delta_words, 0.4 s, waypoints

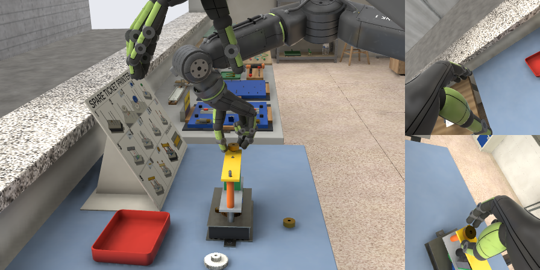R 58 360 963, 0 100 0, 86 0 51, 31, tips 15 23 124, 24 70 126, 6 70 125, -10 40 66, -22 39 60. L -20 104 554, 0 100 0, 100 0 -5, 96, tips 15 12 123, 21 -106 124, 4 -106 125, -13 -107 122, -28 -104 102. Base. Camera 513, -1 33 94, 100 3 0

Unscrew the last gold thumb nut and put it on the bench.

R up 2 cw 7 open 1t500500500m500500500r500500500l500500500 L right 0 tipaway 0 B500500500
